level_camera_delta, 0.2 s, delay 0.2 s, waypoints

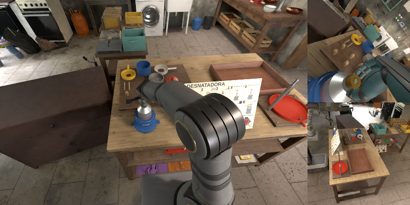R -50 543 478, 0 100 0, -13 0 99, 35, tips 13 15 104, 18 63 105, 4 62 105. Base. Head -6 49. Camera 741, 0 75 66, 100 0 0

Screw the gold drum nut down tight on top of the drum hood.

R500500500500501500487t500508501i500493501m500493500 B500501500 E500499
